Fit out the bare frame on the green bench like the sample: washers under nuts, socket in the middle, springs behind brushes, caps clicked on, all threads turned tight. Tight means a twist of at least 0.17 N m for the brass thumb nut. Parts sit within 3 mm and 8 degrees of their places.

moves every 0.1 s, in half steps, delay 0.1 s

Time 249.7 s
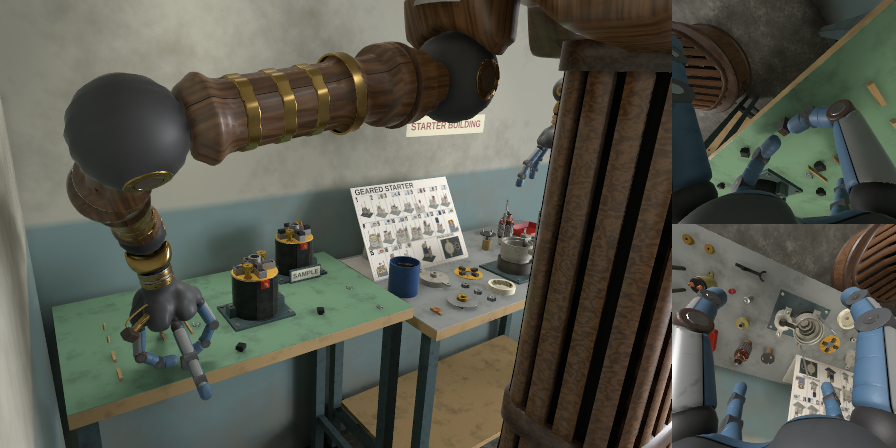C518 R677578618500600500402500483195t500390679i609500679m500609679r391500679e737546541 L432638449516598511418520446019t500520663i646500657m500481663r354500658e457515359

Lt500495500m500505500
Lm500505500
Lt500495500m500505499
Lt500498500m500502499
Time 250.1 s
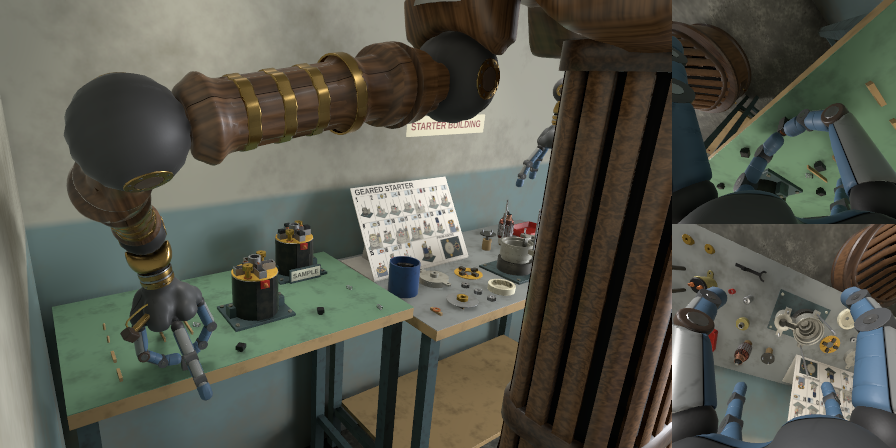C518 R677579618500600500402500483195t500390679i609500679m500609679r391500679e737546541 L432638449516598511418519446008t500513663i646500657m500486663r354500658e457515359

Lt500499498i498500502m500503497r502500501
Lt500498497i493500506m500506495r506500505
Lm500505496r508500506
Lt500497498i492500506m500505497r508500506
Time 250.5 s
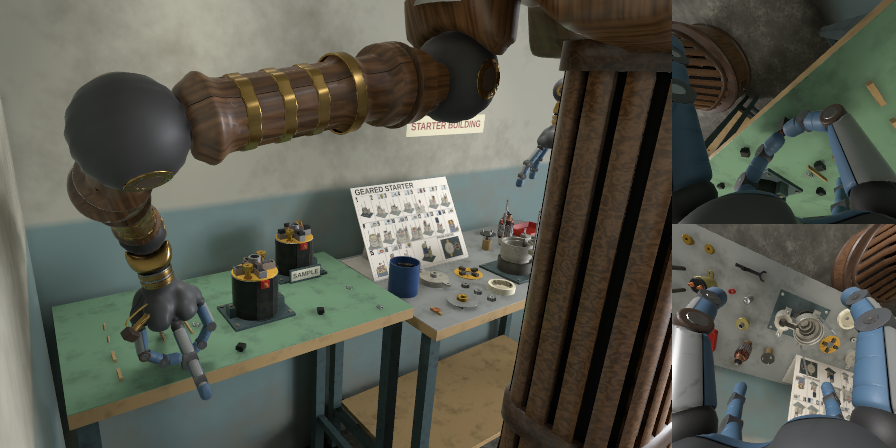C518 R677579618500600500402500483195t500390679i609500679m500609679r391500679e737546541 L432638449516598511418519446006t500513662i644500659m500487663r357500659e457515359

Li492500506r508500506
Li492500506r508500506
Li492500505r508500505
L501498498i492500505r508500505
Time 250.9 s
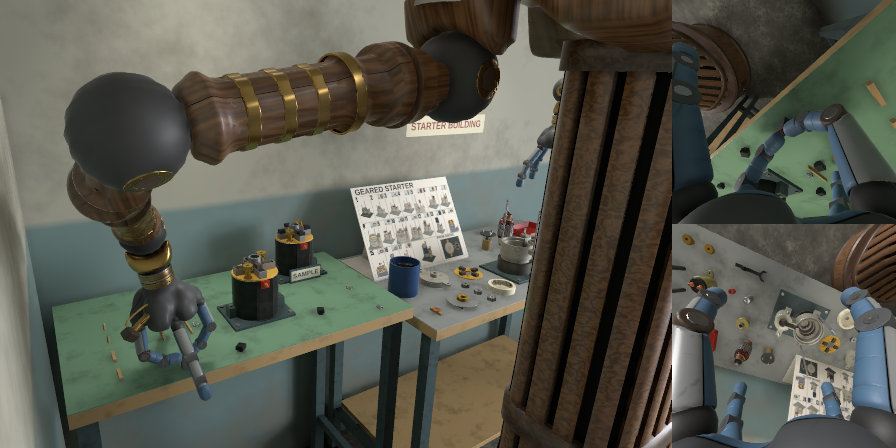C518 R677579618500600500402500483195t500390679i609500679m500609679r391500679e737546541 L432638449516598511418519446006t500513662i635500666m500488663r366500667e457515359

L501490498i492500505r508500505
L502478501i492500505r507500504
L504458508500494500500
L510440517497486501500
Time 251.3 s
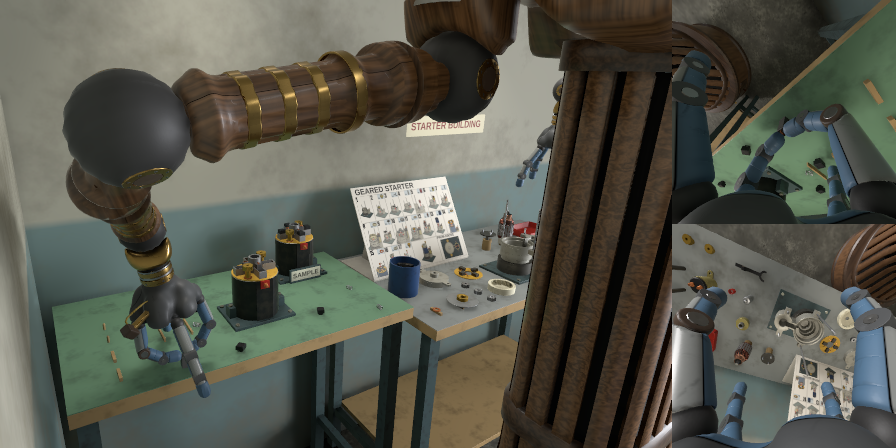C518 R677578618500600500402500483195t500390679i609500679m500609679r391500679e737546541 L432636449516598511418519446006t500513662i625500672m500488663r375500673e457514359

L520424535496466502500e491452506
L529418554496448502500e488448511
L535422565496440502500
L537432569496438502500
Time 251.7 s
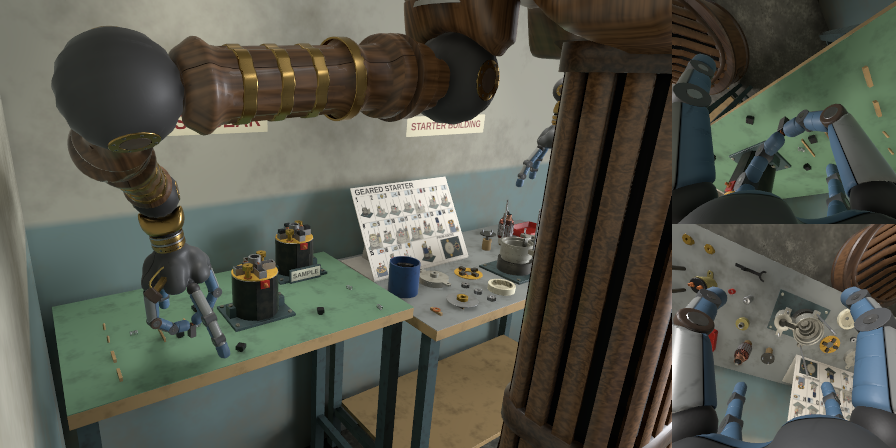C518 R677579618500600500402500483195t500390679i609500679m500609679r391500679e737546541 L436621457511599512434517427006t500513662i622500674m500488663r378500674e456504359

L539438575497438501500e483516525
L541442579500438500500e491574520
L542448580502436501500e495614525
L542454580502436501500e483592546
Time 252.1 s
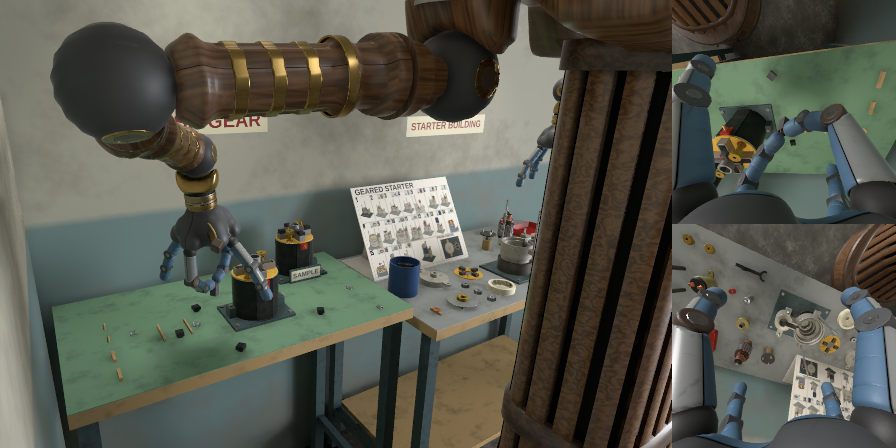C518 R677579618500600500402500483195t500390679i609500679m500609679r391500679e737546541 L444606473504599513474514404006t500513662i622500674m500488663r378500674e453508364

L541456581503438502500
L543462585504438501500
L546468589506436499500
L545480586507444500500
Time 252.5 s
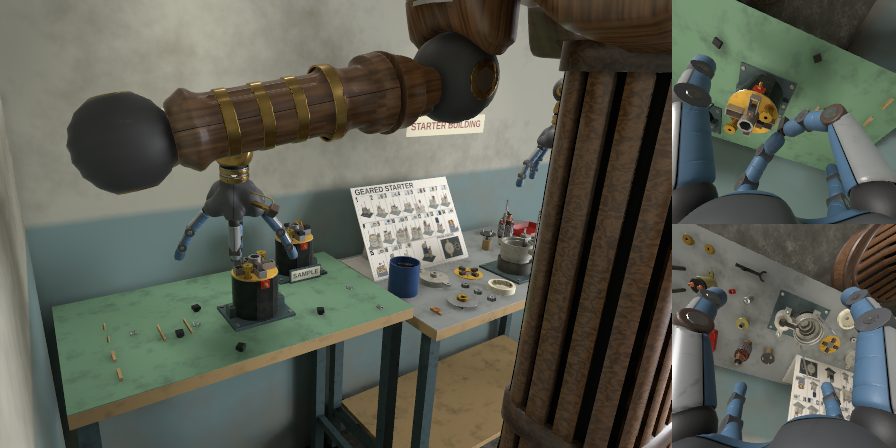C518 R677579618500600500402500483195t500390679i609500679m500609679r391500679e737546541 L453597491496599515521516404006t500513662i622500674m500488663r378500674e447521377

L543492583506456502500
L535508563504472501500e481526581
L520520538503486499500e492522550
L509522516e499518519
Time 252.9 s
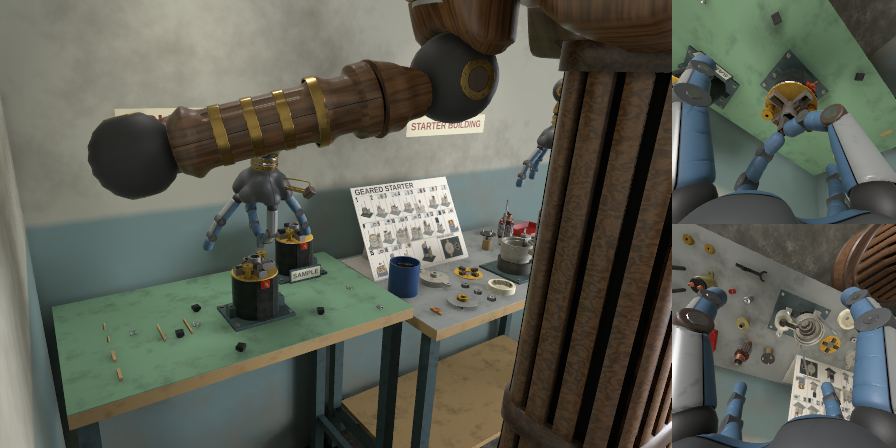C518 R677579618500600500402500483195t500390679i609500679m500609679r391500679e737546541 L462595509490598516552519417006t500513662i622500674m500488663r378500674e441528397

L502516501e503512507
L501510496e502504501
hold
hold
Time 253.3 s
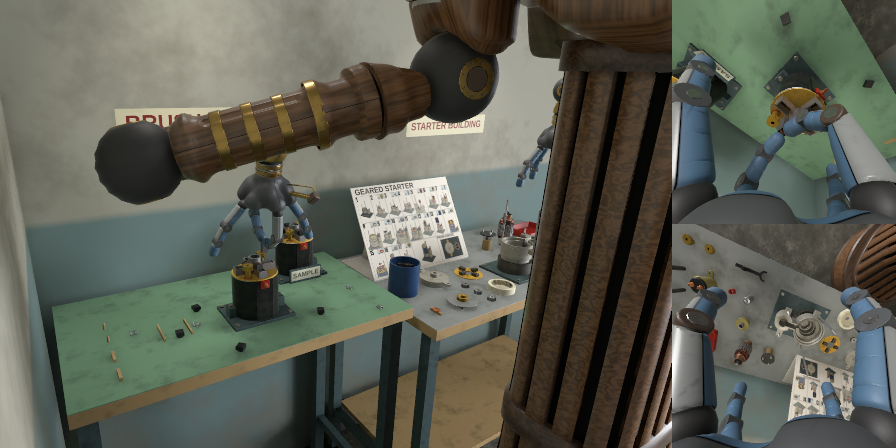C518 R677579618500600500402500483195t500390679i609500679m500609679r391500679e737546541 L463599511490598516554519418006t500513662i622500674m500488663r378500674e441530399

hold
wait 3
L499498494
hold
hold
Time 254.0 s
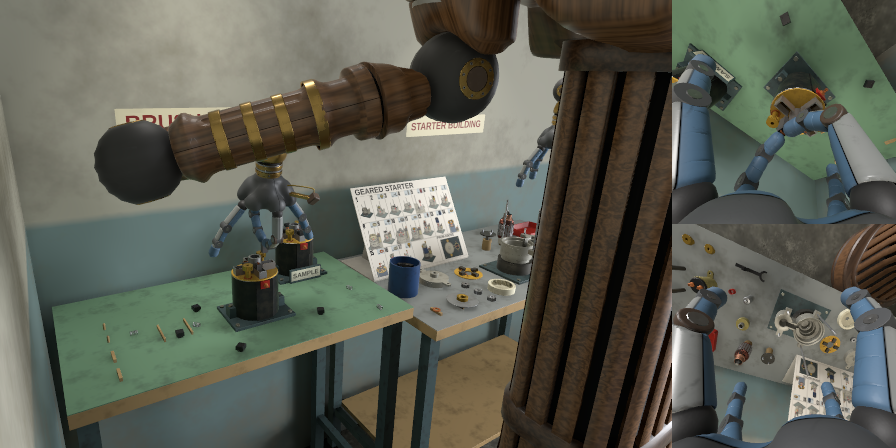C518 R677579618500600500402500483195t500390679i609500679m500609679r391500679e737546541 L463599511490598516554519418006t500513662i622500674m500488663r378500674e442530399

hold
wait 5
L501514498501500503500
L499528497502500504500
L499530497502498504500
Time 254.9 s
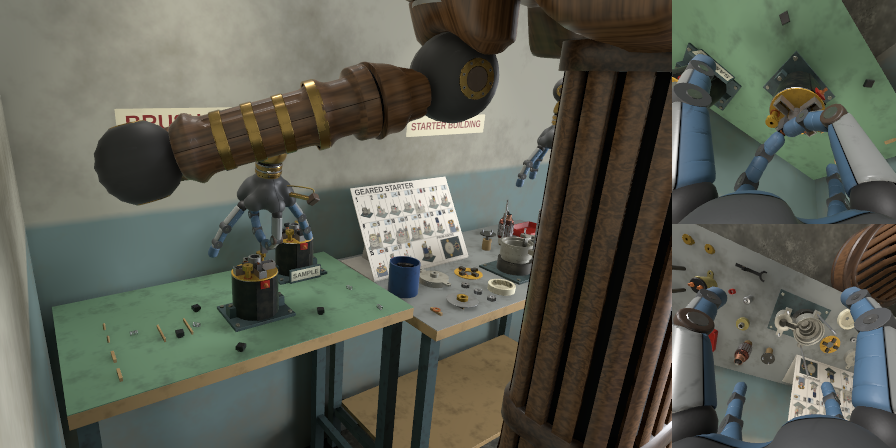C518 R677579618500600500402500483195t500390679i609500679m500609679r391500679e737546541 L463600511489598516553520418006t500513662i622500674m500488663r378500674e442531399

L499526497502498504500
L499520497
L499516497
hold
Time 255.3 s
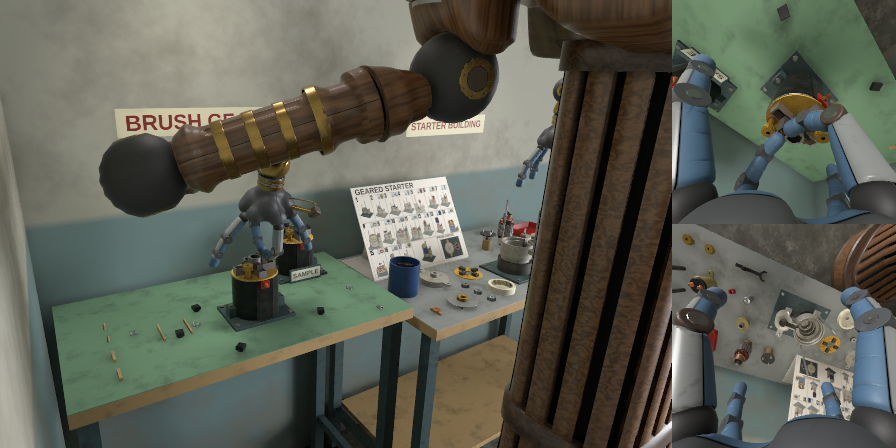C518 R677579618500600500402500483195t500390679i609500679m500609679r391500679e737546541 L462606511487598518554522418006t500513662i622500674m500488663r378500674e443535398

hold
hold
L499506497505500503500
L499512494510500507500
